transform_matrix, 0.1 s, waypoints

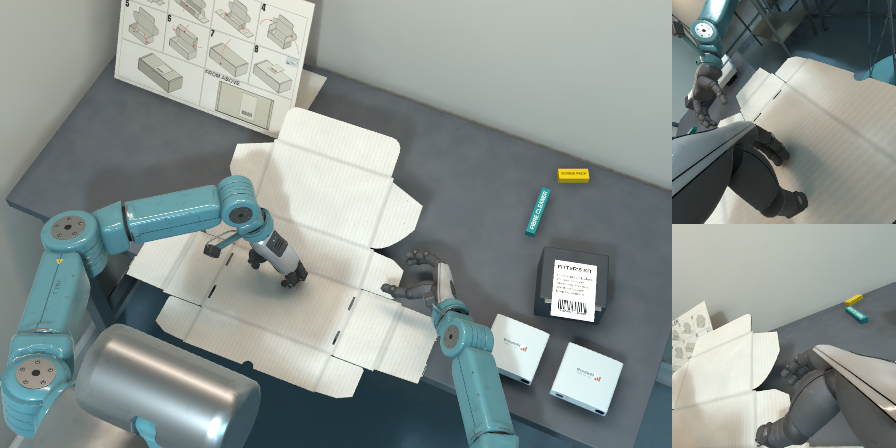R 657 -51 861, -3 91 -42, 99 -5 -16, 70, tips 15 5 124, 21 92 125, 4 89 125. L 555 166 826, 4 28 -96, -12 96 27, 49, tips 15 -15 124, 21 -78 125, 4 -80 125. Base. Camera -143 -414 2454, 44 28 -85, 51 -86 -1
right matrix: 0.165 0.986 -0.027 0.657 0.418 -0.045 0.907 -0.051 0.893 -0.161 -0.419 0.861; gripper: 0.070; thumb: 0.015 0.005 0.124; index: 0.021 0.092 0.125; middle: 0.004 0.089 0.125
left matrix: -0.992 -0.123 0.036 0.555 -0.108 0.955 0.276 0.166 -0.069 0.269 -0.961 0.826; gripper: 0.049; thumb: 0.015 -0.015 0.124; index: 0.021 -0.078 0.125; middle: 0.004 -0.080 0.125
base: 0.000 0.000 0.000

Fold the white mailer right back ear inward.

right matrix: 0.038 0.994 0.098 0.687 0.526 -0.104 0.844 -0.086 0.849 0.020 -0.527 0.844; gripper: 0.069; thumb: 0.015 0.006 0.124; index: 0.021 0.088 0.125; middle: 0.004 0.088 0.125
left matrix: -0.991 -0.127 0.031 0.554 -0.111 0.943 0.313 0.172 -0.069 0.307 -0.949 0.810; gripper: 0.057; index: 0.020 -0.091 0.126
base: 0.000 0.001 -0.001
